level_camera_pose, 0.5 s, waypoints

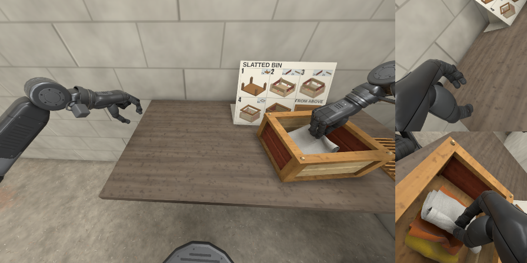R 448 362 338, 13 99 1, -99 13 -7, 0, tips 13 35 124, 19 48 125, 6 48 125, -10 43 56, -22 41 51. L -253 314 405, 19 95 23, -61 30 -73, 40, tips 15 -19 124, 24 -74 125, 7 -74 125, -10 -41 66, -21 -39 59. Base. Head 3 35. Camera 466, -1 71 71, 100 1 0
R612590334513599501401513493000t500500500i500500500m500500500r500500500l500500500 L437579351519595523439530427040t500500500i500500500m500500500r500500500l500500500 B500500500 E500500

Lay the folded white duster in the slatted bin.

R615592335513599501401513493000t505527489i501487495m498490493l501499501 E501500
